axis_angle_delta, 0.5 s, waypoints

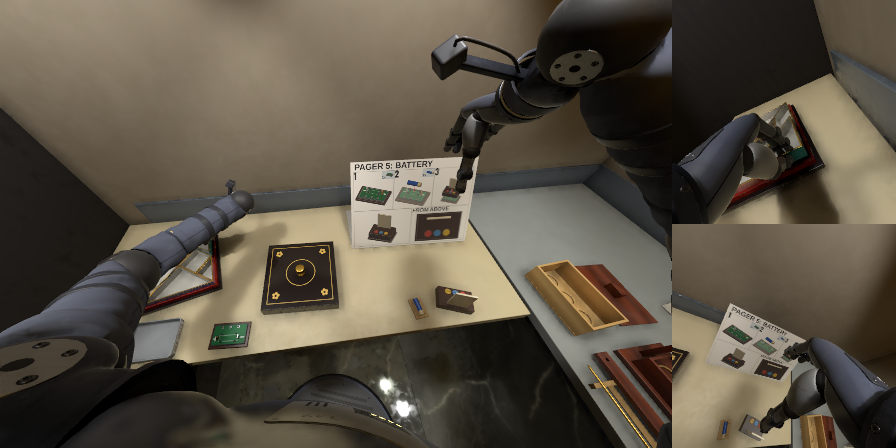R 493 -127 447, 0 0 -100, 100 0 0, 96, tips 15 -12 123, 21 106 124, 4 106 125, -13 107 122, -28 104 102. L 497 536 56, 0 32 -95, 55 -79 -27, 0, tips 15 -42 124, 23 -55 125, 6 -54 125, -10 -43 56, -22 -42 51. Base. Camera 126 15 678, 63 12 -76, 19 -98 0

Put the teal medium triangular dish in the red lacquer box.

right position: 0.0 0.0 0.0; rotation: -0.11 -0.99 -0.05 0.1; thumb: 0.0 0.0 0.0
left position: 0.2 -0.1 -1.2; thumb: 0.2 -1.7 -0.7; index: -0.2 0.9 -0.4; middle: -0.1 0.9 -0.5; ring: 0.0 0.0 0.0; little: 0.1 0.0 0.1
base: 0.0 0.0 0.0
